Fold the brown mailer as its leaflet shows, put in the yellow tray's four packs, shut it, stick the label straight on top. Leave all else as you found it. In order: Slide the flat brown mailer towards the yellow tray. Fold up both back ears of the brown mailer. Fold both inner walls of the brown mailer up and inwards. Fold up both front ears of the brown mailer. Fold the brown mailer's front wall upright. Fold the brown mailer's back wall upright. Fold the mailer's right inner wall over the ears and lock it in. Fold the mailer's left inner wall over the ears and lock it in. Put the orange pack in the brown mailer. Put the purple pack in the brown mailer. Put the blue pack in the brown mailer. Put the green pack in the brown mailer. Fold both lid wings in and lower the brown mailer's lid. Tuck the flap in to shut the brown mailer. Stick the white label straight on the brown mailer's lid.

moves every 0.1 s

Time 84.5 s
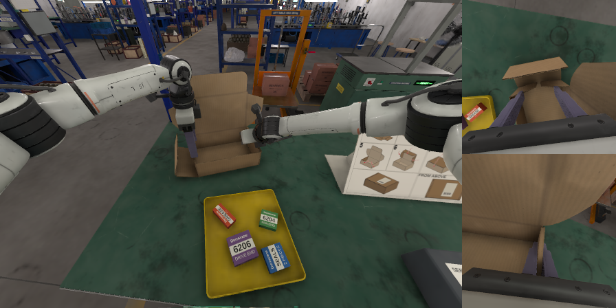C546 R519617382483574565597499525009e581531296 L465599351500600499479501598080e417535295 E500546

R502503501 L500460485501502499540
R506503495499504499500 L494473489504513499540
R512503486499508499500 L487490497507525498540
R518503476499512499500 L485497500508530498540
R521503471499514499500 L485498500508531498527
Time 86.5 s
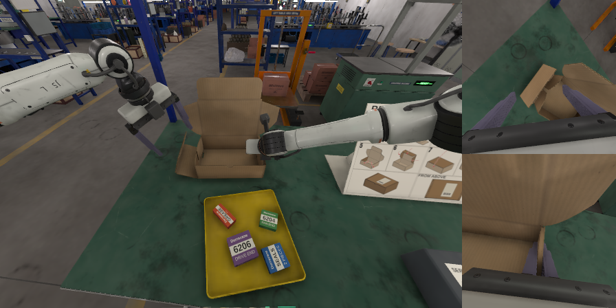C546 R529617367500574568600499501009e588529293 L452587348517596520566474570124e390533281 E500546

hold
L502495510507510500500
L505491518514520500500
L505502518516522500500
L506515514516522500500
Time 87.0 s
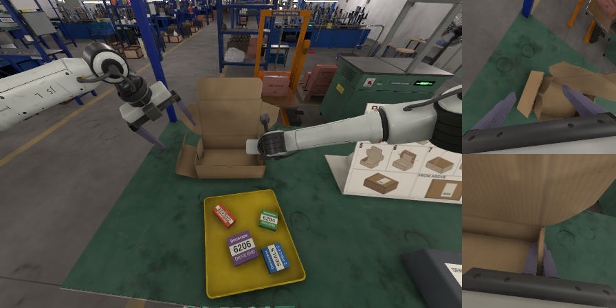C546 R529617367500574568600499501009e588530293 L454587354524591533582463543124e387535279 E500546

L505522511516522500500e486515486
L505523509517522500500e486514485
L505523507517522500500
L505522507516522500500
L505522507516522500500
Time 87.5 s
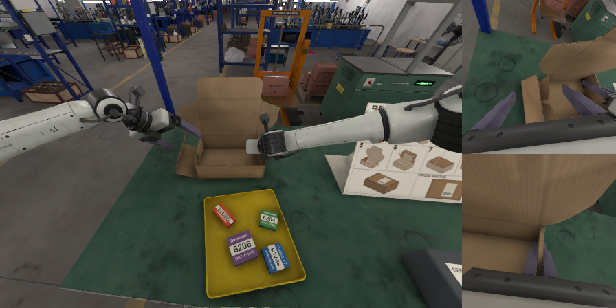C546 R529616367500574568600499501009e588529293 L458598358542578546590457492124e381544271 E500546

L506522507515520500500
L512523505510512499500
L518521503
L519507502500501500500
L516492501500501499500
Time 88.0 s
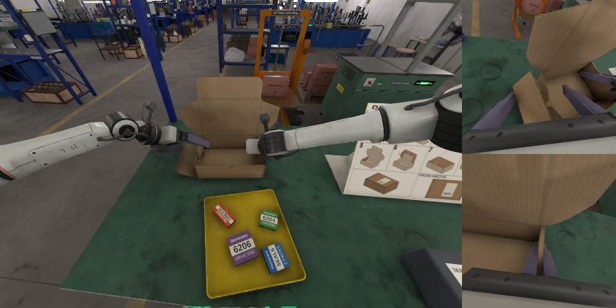C546 R529617367500574568600499501009e588529293 L465606360550572548587458473124e382550271 E500546

L514484499500502496500
L514483498499504494496
L512484499500505493500
L512487500500505493490
L511491500500505493500
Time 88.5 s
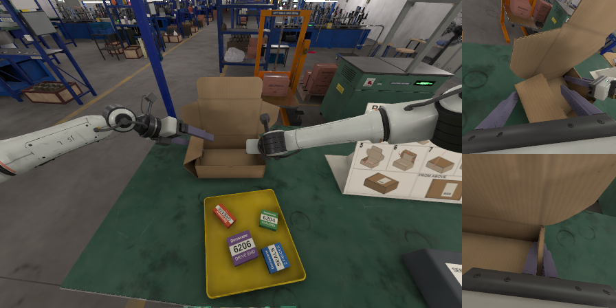C546 R529617367500574568600499501009e588529293 L472598359561566543579449467114e383550272 E500546

L511493500500505492492
L509496500500505492500
L506499501500504493472
L503502503500503496500
L500503505
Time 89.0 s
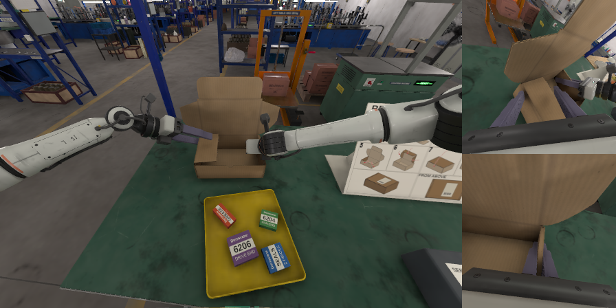C546 R529617367500574568600499501009e588529293 L475596360571559538570440461078e384554272 E500546

L499503504
hold
hold
L501505501501496506492
L502508502502491513488
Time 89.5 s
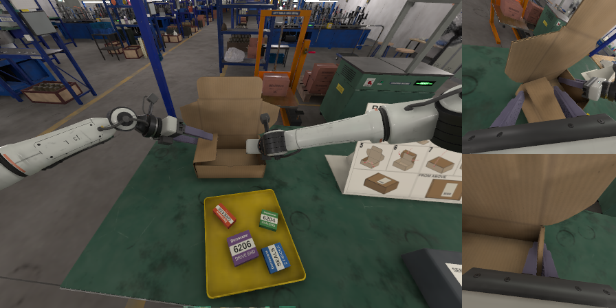C546 R529617367500574568600499501009e588529293 L475598361565563542576446464078e385554273 E500546

L503508502502490515500e505478511
L502507503500490514485
L500506504499490514500
L500506504499490515497
L500506504500490515500
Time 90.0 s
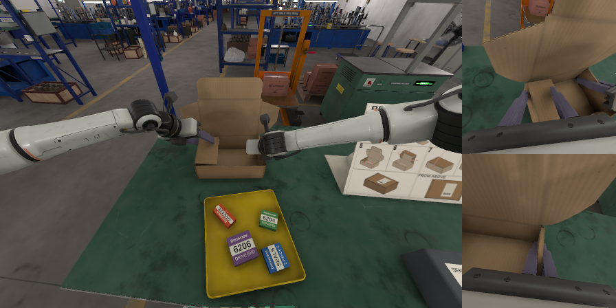C546 R529617367500574568600499501009e588530293 L475602363535577553594471480060e390545281 E500546

L500505504500490514497
L499505503499491513500
L499506503500492512497
L498509505501492511500
L498511507502492510492
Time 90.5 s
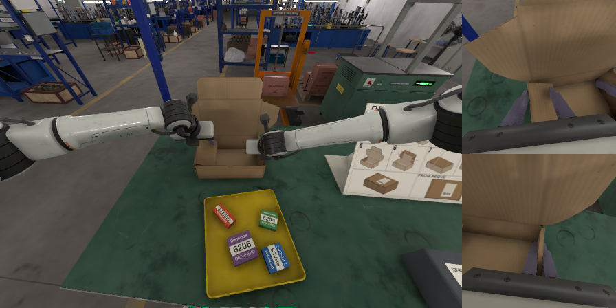C546 R529617367500574568600499500009e588530293 L474605365507581558600494497047e403543289 E500546

L497513505501495508500
L497515501500497505491
L496517501
L498520501500500500500
L497521502502500500500e498508498
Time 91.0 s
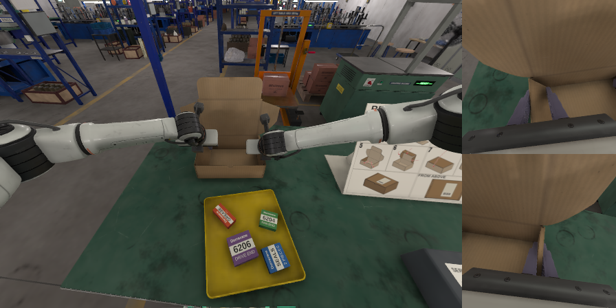C546 R529617367500574568600499500009e588530293 L473613366499580560600501501038e408546291 E500546

L497520503503500500500e498507498
L498513503504500500500
L498508503504500500462
L498504502503500500500
L497502501
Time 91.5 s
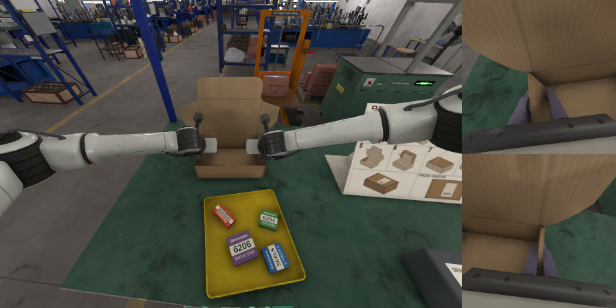C546 R529617367500573568600499501009e588529293 L472617366499576564600500501031e407549291 E500546

L495501501500501499500
L495500501
L497500500501501499500
L495500500
L494500500
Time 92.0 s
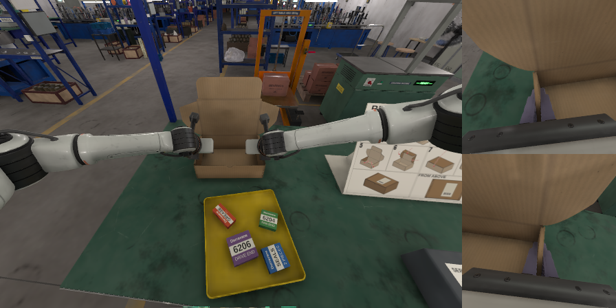C546 R529617367500573568600500500009e588530293 L469617366500577564600500500008e404549289 E500546

L495500501501500499500
L496499501501499500500
L497499501501499501500
L497500502501499501500
hold
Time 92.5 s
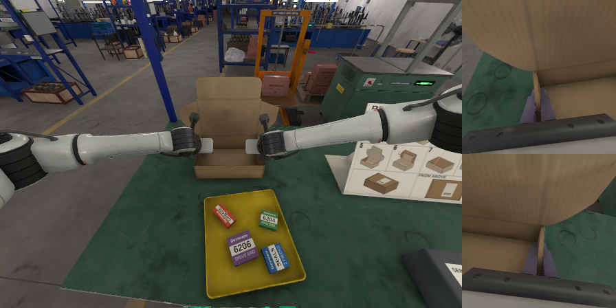C546 R529617367500573568600500501009e588530293 L469618366499577564600501500008e404549289 E500546

hold
hold
L497501501500499501509
L496505499
L495508497499499501500
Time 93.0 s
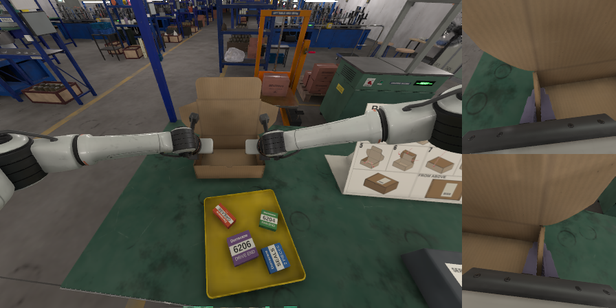C546 R528617367499573568600500501009e588530293 L469618366499577564600501501008e404549289 E500546

L495512496
L494515495498499501500
L494519494
L494521494
L494524494
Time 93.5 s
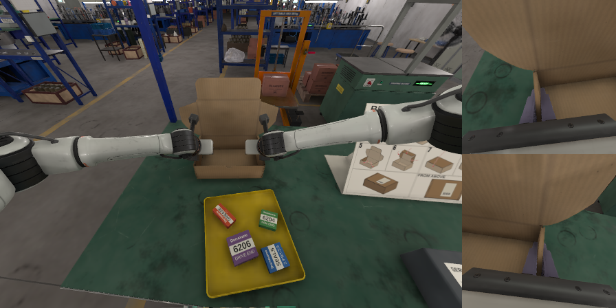C546 R528617368499573568600500501009e587530294 L469618366499576565600500501009e404550289 E500546

L493525494
L493526494
hold
L493527495
hold
